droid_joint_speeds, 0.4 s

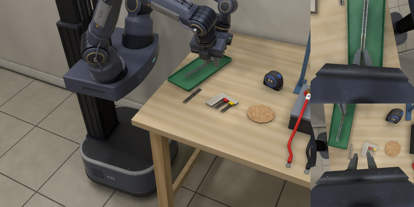R joints -27 34 -40 76 24 77 80, 531 -175 971, 2 37 -93, 100 -6 0, 28. L joints -13 40 -6 95 7 55 70, 458 75 823, -17 -34 -92, -90 43 0, 10. Torso joints 418. Camera 850 -1216 1714, -36 67 -65, 91 41 -8

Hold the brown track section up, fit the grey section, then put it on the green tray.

[0.00, 0.00, 0.00, 0.00, 0.00, 0.00, 0.00, 0.75, 0.00, 0.01, 0.00, -0.01, 0.00, 0.01, -0.01, 1.00, 0.000]
